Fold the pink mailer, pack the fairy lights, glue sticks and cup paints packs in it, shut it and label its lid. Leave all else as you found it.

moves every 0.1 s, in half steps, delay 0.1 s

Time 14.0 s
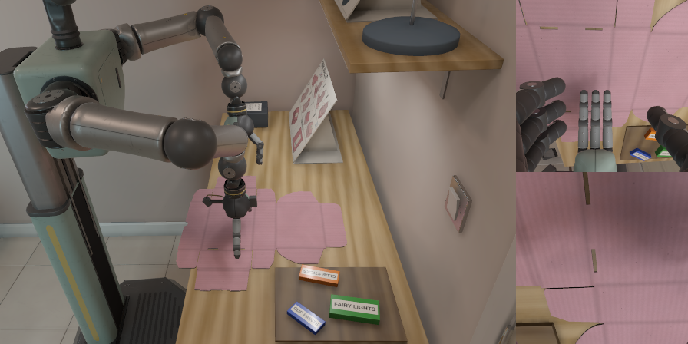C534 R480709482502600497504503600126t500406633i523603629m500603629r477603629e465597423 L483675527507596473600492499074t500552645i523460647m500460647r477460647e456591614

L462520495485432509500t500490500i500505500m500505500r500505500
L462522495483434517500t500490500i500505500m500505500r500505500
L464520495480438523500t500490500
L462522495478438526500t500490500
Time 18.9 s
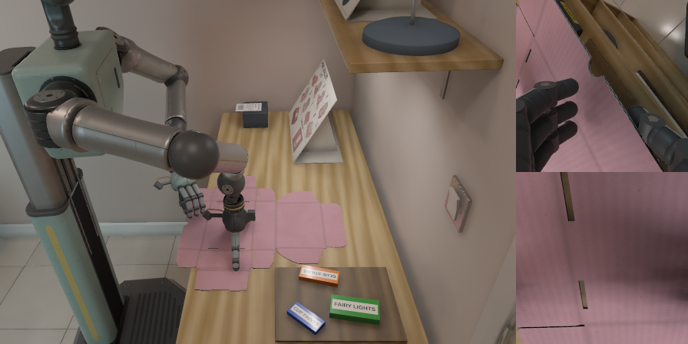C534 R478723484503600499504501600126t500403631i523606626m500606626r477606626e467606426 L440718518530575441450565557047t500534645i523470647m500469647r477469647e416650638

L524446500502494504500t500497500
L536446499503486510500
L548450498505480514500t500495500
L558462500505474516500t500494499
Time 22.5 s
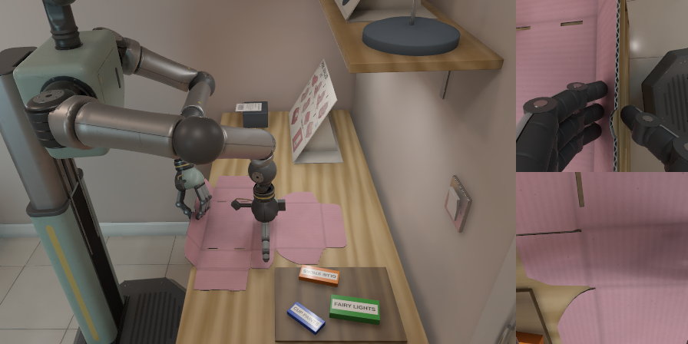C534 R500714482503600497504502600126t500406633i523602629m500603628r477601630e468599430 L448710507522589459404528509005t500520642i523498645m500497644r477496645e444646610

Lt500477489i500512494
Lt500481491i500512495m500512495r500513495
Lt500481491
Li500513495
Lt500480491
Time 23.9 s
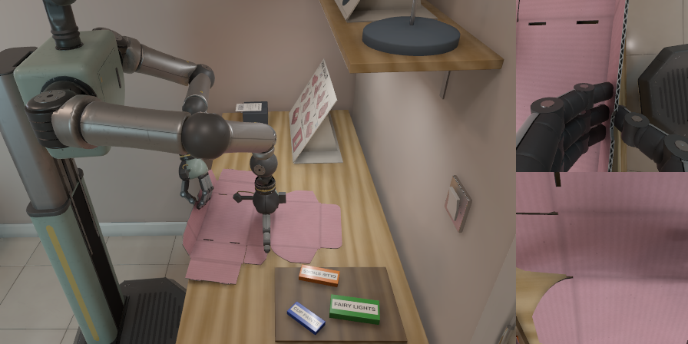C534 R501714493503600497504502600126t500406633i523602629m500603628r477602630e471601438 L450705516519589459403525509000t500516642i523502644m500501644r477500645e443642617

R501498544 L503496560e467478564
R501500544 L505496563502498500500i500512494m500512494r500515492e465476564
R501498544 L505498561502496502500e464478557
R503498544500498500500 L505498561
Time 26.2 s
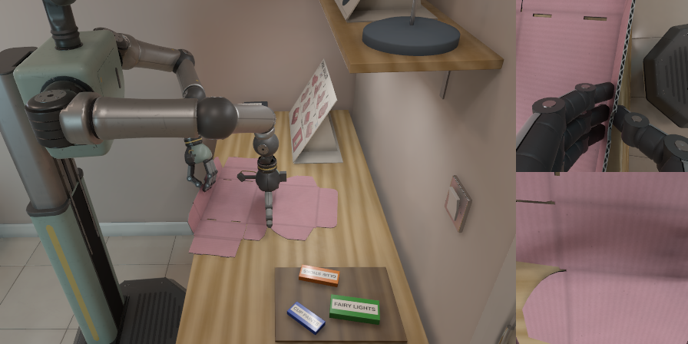C534 R502714517502600498502502600126t500406633i523603629m500603628r477602630e474604461 L451708541523589460404527505000t500516642i523503644m500501645r477499645e422636643

L516476497500486506500
R498498498 L510480499502484504500
L502488498502488502500
R500498498 L498498498500496500500
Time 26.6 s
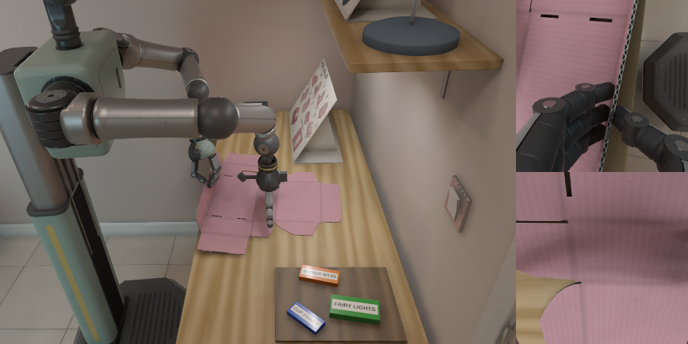C534 R503714517502600498502502600126t500406633i523603629m500603628r477602630e474604461 L455704541523590462403524496000t500516642i523503644m500501645r477499645e426634641

L496508498500504498500
L494516500500510496500
L490522501501518492500
L490520499502518494500
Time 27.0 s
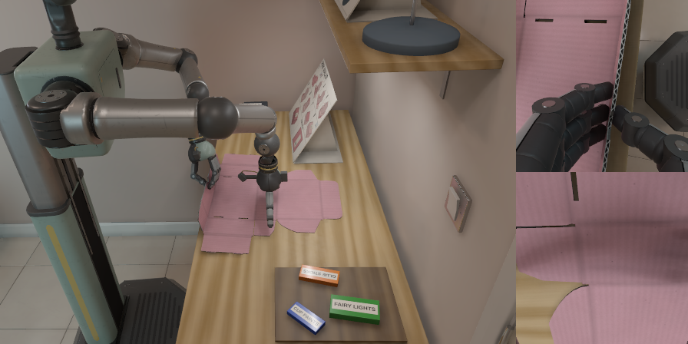C534 R503714517502600498502502600126t500406633i523603629m500603628r477602630e474603461 L454706540524589461403526500000t500516642i523502645m500501645r477500645e425635642

L494510500
R500500498
R500500498 Lt500479491i500514493
hold
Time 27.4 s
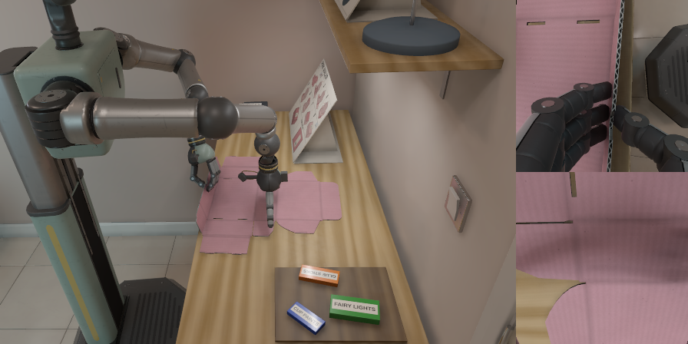C534 R503714517502600498502502600126t500406633i523603629m500603628r477602630e474604461 L453708541523589460404527506000t500516642i523501645m500501645r477501645e423636643

R492514493500502498500
R485542483500508498500
R483554481500510500500 L498500498
R493542489
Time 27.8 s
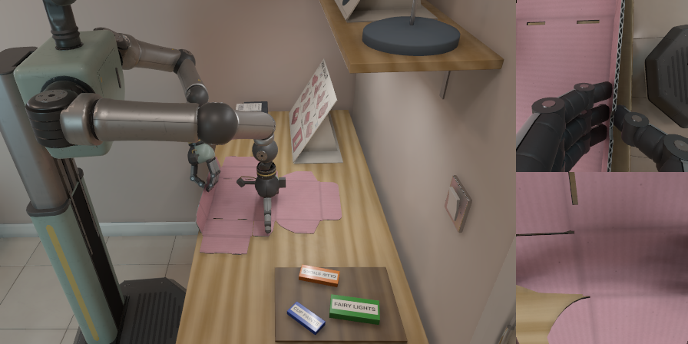C534 R501720515502600497506503600126t500406633i523603629m500603628r477602630e473607460 L453708541523589460404527506000t500516642i523501645m500501645r477501645e423636643

R498522496i500502498 L504480498500506504500
Ri500504496m500498502r500506494 L516446499501514514500e541458493
R498512498t500502500m500495505 L534424499502514520500e559444482
Rt500502500r500504496 L550424496502508520500i500515491r500512493e560446476
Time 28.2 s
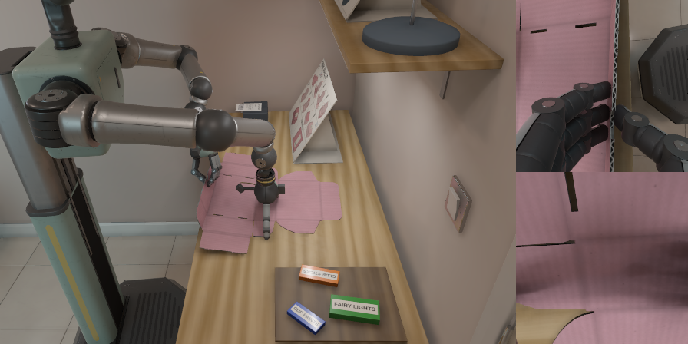C534 R501723515503600499507500600126t500405633i523606626m500604627r477605627e473610458 L455701541515590459403521512000t500516643i523501646m500501645r477503644e426632642

Ri500500499m500494506r500501499 L563428493502506520500
Rt500504502i500499501r500499501 L571436491502506520500t500478489i500518489r500509495
Rt500506504i500497503m500492508r500497503 L579442492503504518500e559436458
L585450490503504516500i500521487r500506496e560418454
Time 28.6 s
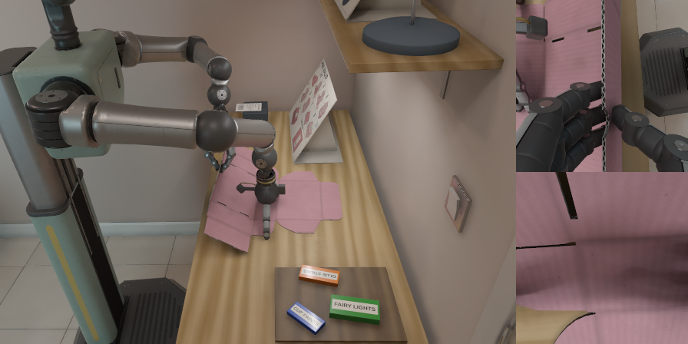C534 R501724515503600500508500600126t500405631i523608624m500605626r477607625e473610458 L468687540498591459401505516000t500516643i523497647m500501645r477506643e438622636

Rt500502503i500494506m500498501r500497503 L565466493501504510500e541442465
Rt500503504i500490509m500504496r500497503 L525490494t500479490i500525485m500513492r500505497e513482487
Rt500506506i500487511 L480516498499500492500e487510515
Rt500508507i500486512r500497503 L450538502497500484500e467528534
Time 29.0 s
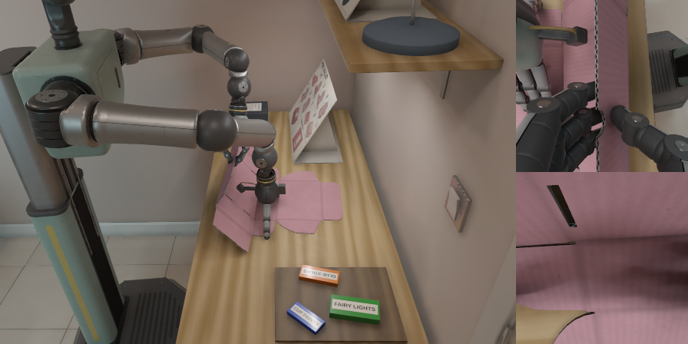C534 R501723515503600500508500600126t500404632i523606626m500605627r477605627e473610459 L476682539492591460401498517000t500516642i523495648m500501645r477506643e446611630

Rt500509507i500485513m500501499r500499501 L434554503498500480500t500480491i500526484r500504498e457544539
Rt500509505i500484512r500501498 L436562501498498478500e453554535
L444564500498498476500
L454562499498496474500
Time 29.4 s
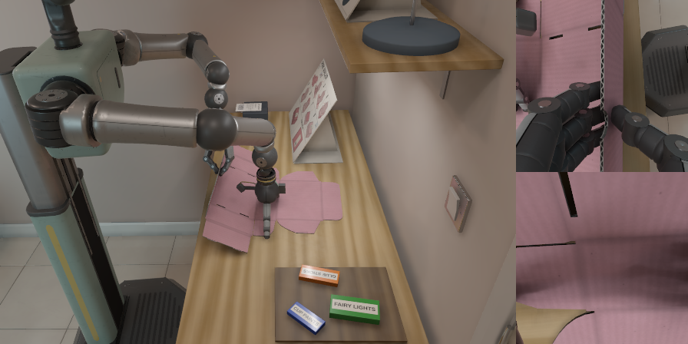C534 R501723515503600499508501600126t500406634i523605627m500608624r477604627e473610459 L463694540505591460402512515000t500516642i523498647m500501645r477505643e438619637

L462558497498496474500
L466556497498496474500i500522487
L474548496498496472500
L484538495498496470500
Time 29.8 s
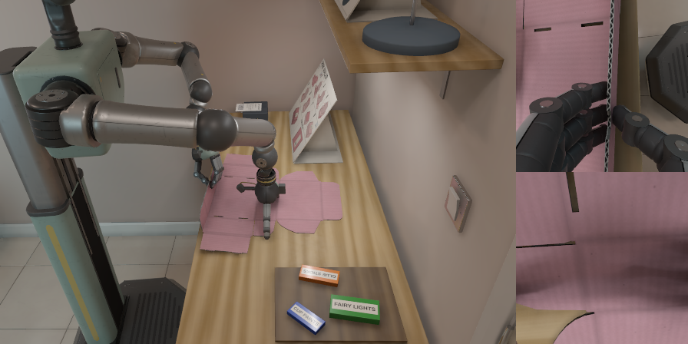C534 R501723515503600499508501600126t500406633i523605627m500608624r477604627e473610459 L456707541523588459405530511000t500516642i523500646m500502645r477504644e428629643

L492524495500496476500
L498520500501498488500t500478489i500515493m500511494r500509495
hold
L506518498
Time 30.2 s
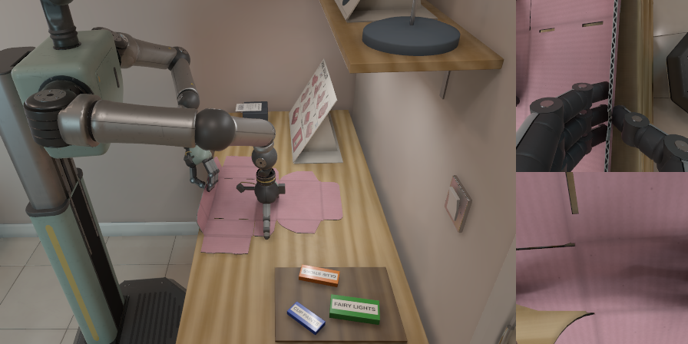C534 R501723515503600499508501600126t500406633i523604627m500608624r477604628e473610459 L454709541536584459410543508000t500516642i523500646m500501644r477503644e418635646

hold
R496508498t500516511i500475517m500472520r500478515
R496474498t500519512i500465519m500462522r500465519
R498434494498500500500i500462519m500461519r500463518
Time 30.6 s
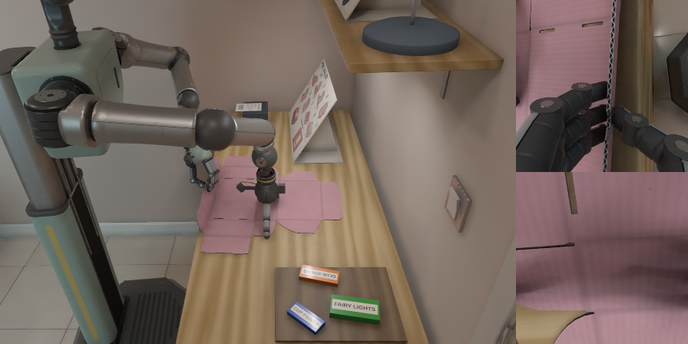C534 R501720515503600500508500600126t500412638i523591637m500591638r477591639e473609458 L454709541536584459410543508000t500515641i523499646m500501644r477503644e418635646

R516422477508504497500i500471509m500471509r500471508e502446450
R535424463523508492500i500483502m500484502
R548442446533512488500t500502501i500487500m500488500r500492499
R555460440539514487500i500488500m500489500r500492499
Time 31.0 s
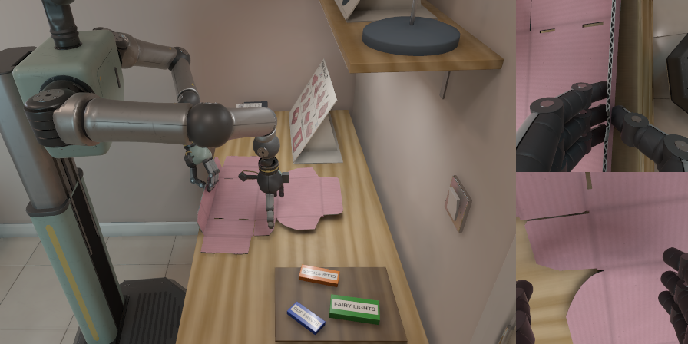C534 R506707510507599510512489599120t500424645i523561646m500562647r477562647e473601446 L454709541536584459410543508000t500515641i523499646m500501645r477503644e418635646

R561466436543516485500i500488500m500489500r500490500
R561470438545516485500i500488500m500488500r500489500
R559490442552518482500i500488500m500488500r500488500
R554516448556520480500i500488500m500488500r500488500
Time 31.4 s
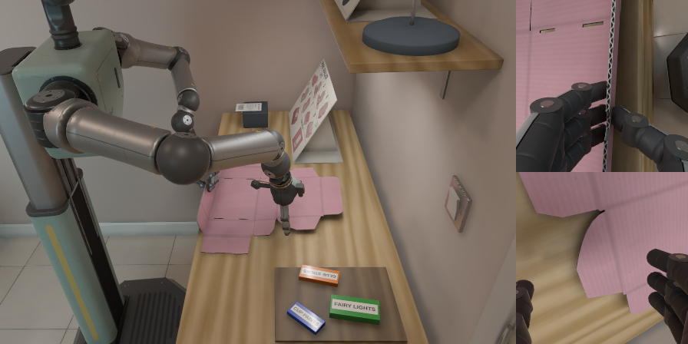C534 R520699497521589540521456587106t500424645i523547646m500549646r477551646e463602418 L454709541536584459410543508000t500515641i523499646m500501645r477503644e418635646

R548546453560522480500i500488500m500488500r500488500e439580433
R541562461558520478500i500488500m500488500r500488500
R522548476537514485500i500488500m500488500r500488500
R505536488514506495500i500489500m500488500r500488500
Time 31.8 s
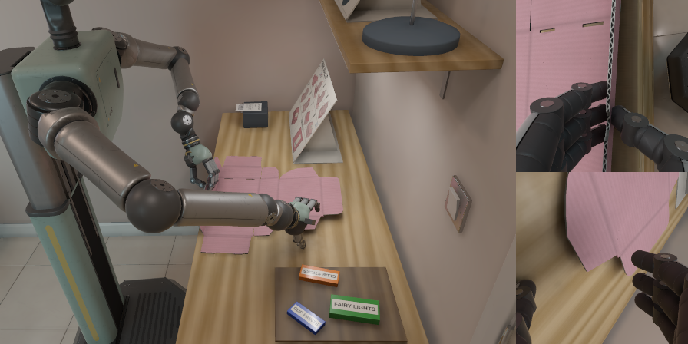C534 R530705487541562566524422558084t500431647i523532646m500533646r477536646e448619401 L454709541537584459410543508000t500515641i523499646m500501645r477502644e418635646

Ri500496500m500495500r500488500
Ri500496500m500495500r500495500
Ri500497500m500497500r500495500
Rt500498499i500498500r500499500
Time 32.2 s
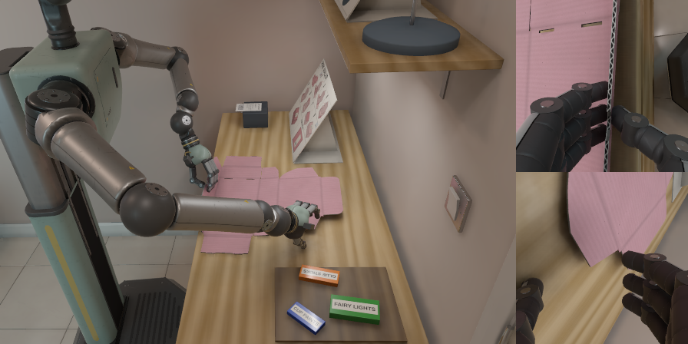C534 R530705487542562566525422558076t500433648i523526646m500527646r477526646e448619401 L453709541537584459410543508000t500515641i523500646m500501645r477502644e418635646

Rt500512502i500492498m500492498r500493498
Rt500531501i500484496m500484496r500484496
Rt500535498i500483495m500483495r500482495
Rt500529495r500487496
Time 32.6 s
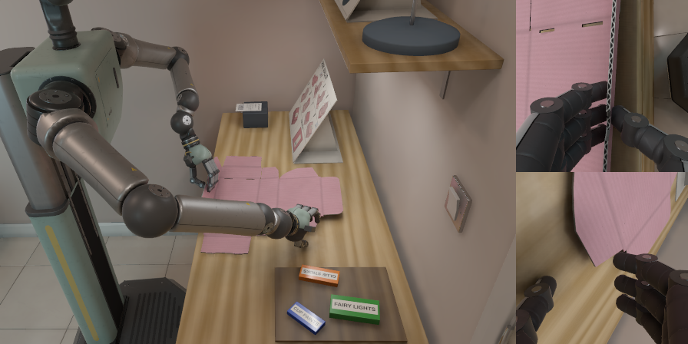C534 R531708487541562566525422558047t500451650i523516644m500516644r477517644e448620402 L454709541536584459410543508000t500515641i523499646m500501645r477503644e418635646

Rt500522493i500495498m500495498r500494498
Rt500494498i500511505m500511505r500511505
Rt500504498i500516505m500516505r500516505
hold
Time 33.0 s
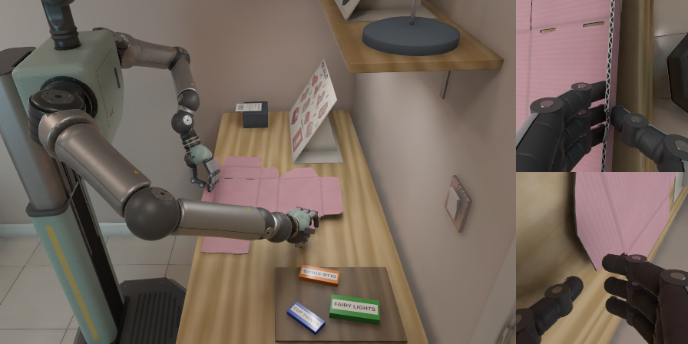C534 R531709487542560568523420556025t500470646i523513644m500513644r477513644e448622402 L454709541536584459410543508000t500515641i523499646m500501645r477503644e418635646

R489498509496498502500t500506499
R460492531479492508500
R432486551465486513500
R419484560459482515500
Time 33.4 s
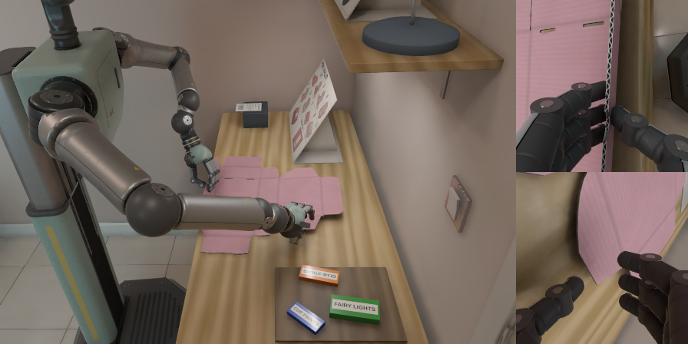C534 R525708492537568563524427564032t500474645i523523646m500523646r477523646e449620402 L454709541536584459410543508000t500515641i523499646m500501645r477503644e418635647

R417486560457482517500e550450550
R419486560457484517500e559448569
R423486558457484515500
R421486560457482517500
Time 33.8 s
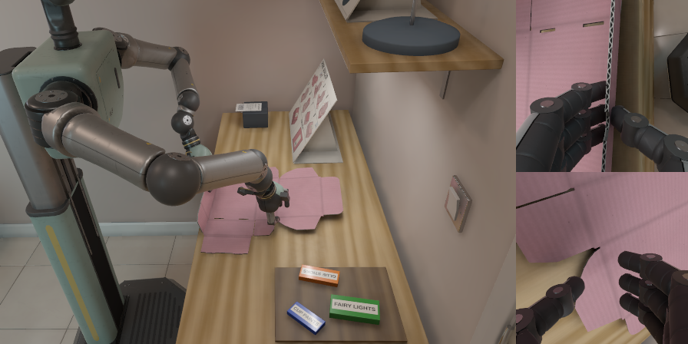C534 R507706505521588543521453586031t500474645i523524646m500524647r477524646e458609412 L454709541536584459410543508000t500515641i523499646m500501645r477503644e418635646

R421484560457484517500
R421484562457484517500
R425496559459484515500
R440526546467488514500e526498634
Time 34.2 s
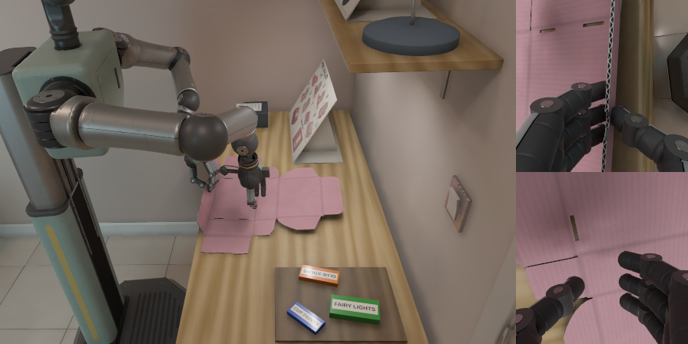C534 R489703518506599515512485598031t500474645i523524646m500524647r477524646e470602437 L454709541536584459410543508000t500515641i523499646m500501645r477503644e418635646

R455552533475492510500
R477564516488496505500
R494562504
R500548496
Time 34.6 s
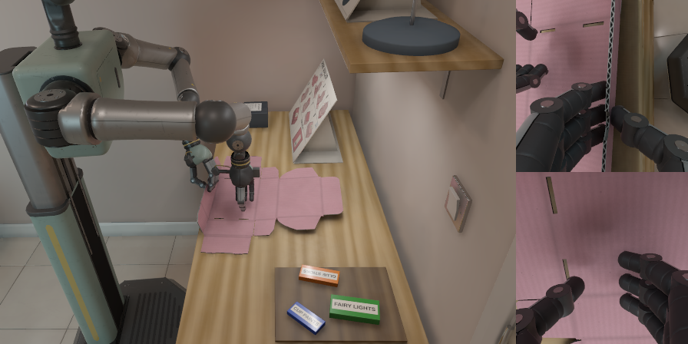C534 R481714523500600500508500600031t500474645i523524646m500524647r477524646e473605459 L454709541536584459410543508000t500515641i523499646m500501645r477502644e418635646

R500532498 L506516498
L510516499
R500516496i500502501r500502501 L514518499
Rm500502501 L518518497
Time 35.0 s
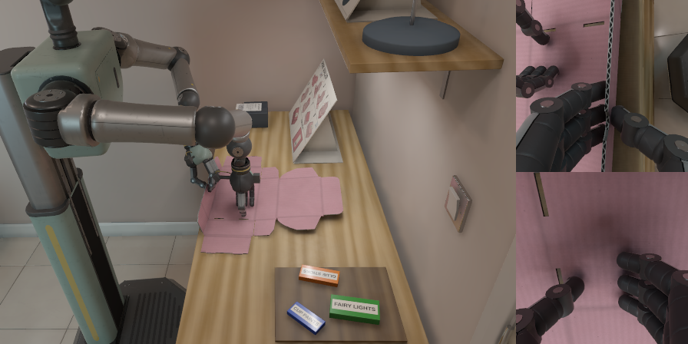C534 R481718524500600500507500600030t500474645i523522645m500522646r477522646e473609460 L454709541536584459410543508000t500515641i523499647m500501645r477503644e418635646

L518518497
Ri500503502m500503501r500503501 L512518499
Rm500503502
Rm500504502r500504502
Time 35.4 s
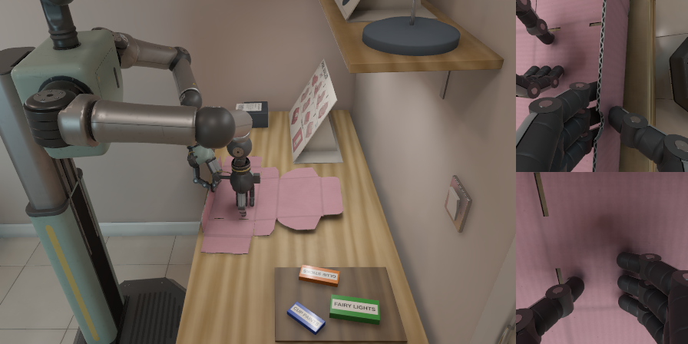C534 R481718524500600501507499600030t500474645i523522646m500522646r477522646e473609460 L457709540536584459410543508000t500513640i523497648m500500645r477503644e419635646

Ri500504503
R500506496
R500470496t500501501i500505503m500505502r500505502
R507434492500502498500
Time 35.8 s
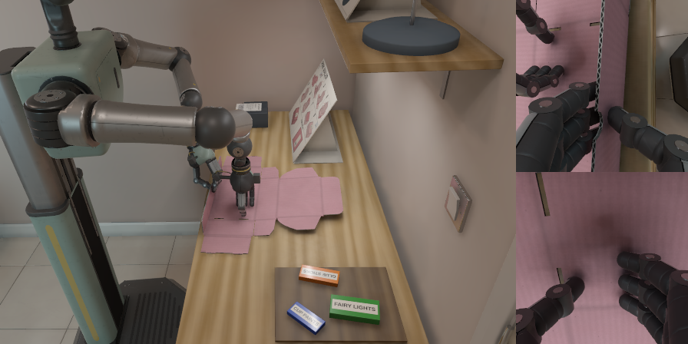C534 R481717523500600501507499600032t500474645i523524647m500524647r477524647e473609459 L457709540536584459410543508000t500513640i523496648m500499645r477503644e419635646

R528426478508504495500i500500499m500500499r500500499e500450450
R547444461517506493500i500498498m500498499r500498499
R562466451523508492500t500500499
R568480447527510492500
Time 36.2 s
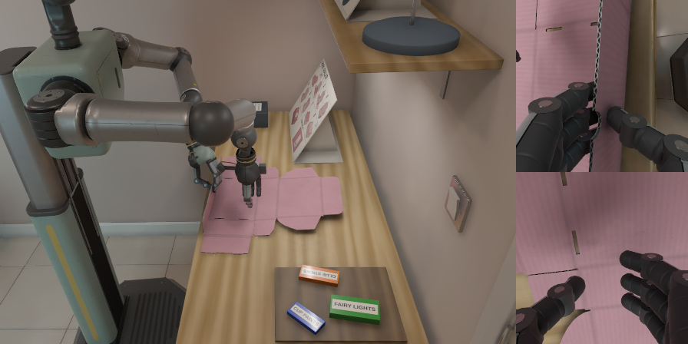C534 R489704518504600509511491599032t500475646i523525647m500525647r477525647e473601449 L457709540537584459410543507000t500512640i523495648m500499646r477503644e419635645

R572486445527510492500m500499500
R570486447527510490500
R570484449525510490500e470506423
R570484447525510490500e467506431 Le504502496
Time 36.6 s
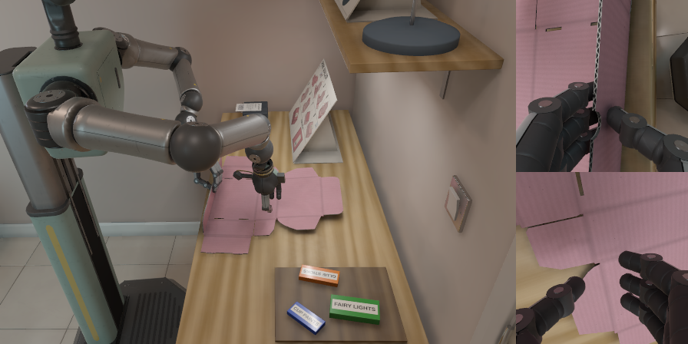C534 R505701507512595528517471594032t500475645i523524647m500524647r477525647e467602427 L457709540537584459410543507000t500512640i523495648m500499646r477503644e419635646

R570486449527510490500e467512437
R570492449529512488500
R566510451537514487500
R560532452545518483500
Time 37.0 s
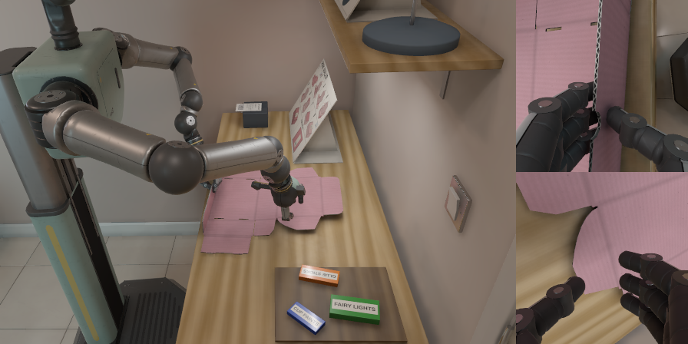C534 R523699495524584548522447582031t500475645i523524647m500524647r477525647e457607410 L457709540537584459410543507000t500512640i523495648m500499646r477503644e420634646

R549556458554520480500
R537564467552520480500
R518544479531514486500
hold
